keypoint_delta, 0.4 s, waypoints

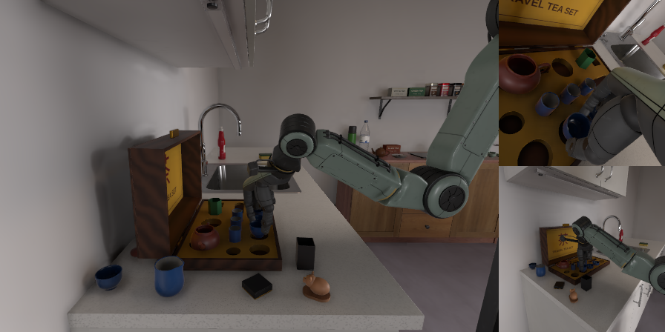R 23 294 608, 1 100 -2, -48 2 88, 25, tips 20 26 148, 20 85 150, 8 54 76, -14 52 68. Base. Camera 354, 0 23 97, 100 0 0

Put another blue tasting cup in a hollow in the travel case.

R501513500491501513506500486t501513497i501487497m500500500r500500500
